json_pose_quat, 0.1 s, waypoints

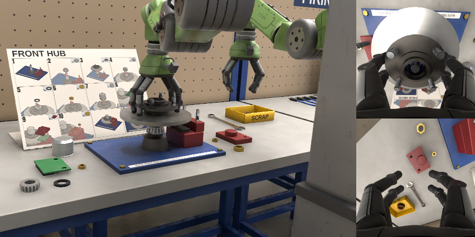R 522 -281 170, 1 0 -100, 50 87 0, 55, tips 19 -36 147, 18 36 147, -18 36 147, -18 -36 147. L 523 31 127, 0 0 -100, 0 100 0, 102, tips 19 60 147, 18 -58 147, -18 -57 147, -18 57 147. Base. Camera -407 579 364, 81 -54 -24, -55 -84 5
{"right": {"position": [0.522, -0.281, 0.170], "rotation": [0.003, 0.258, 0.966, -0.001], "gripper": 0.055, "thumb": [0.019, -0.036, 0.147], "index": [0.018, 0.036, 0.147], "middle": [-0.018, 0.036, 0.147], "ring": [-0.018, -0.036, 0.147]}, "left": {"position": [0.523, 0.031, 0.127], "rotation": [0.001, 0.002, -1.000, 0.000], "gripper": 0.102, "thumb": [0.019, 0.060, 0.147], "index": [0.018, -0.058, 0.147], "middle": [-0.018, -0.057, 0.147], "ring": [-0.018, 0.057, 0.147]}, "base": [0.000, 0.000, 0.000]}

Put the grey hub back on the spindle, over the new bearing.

{"right": {"position": [0.520, -0.282, 0.171], "rotation": [0.003, 0.251, 0.968, 0.001], "thumb": [0.019, -0.035, 0.146], "middle": [-0.018, 0.037, 0.147]}, "left": {"position": [0.522, 0.030, 0.099], "rotation": [-0.002, 0.002, -1.000, 0.002], "gripper": 0.086, "thumb": [0.019, 0.011, 0.142], "index": [0.018, 0.013, 0.128], "middle": [-0.018, 0.013, 0.128], "ring": [-0.018, -0.013, 0.128]}}
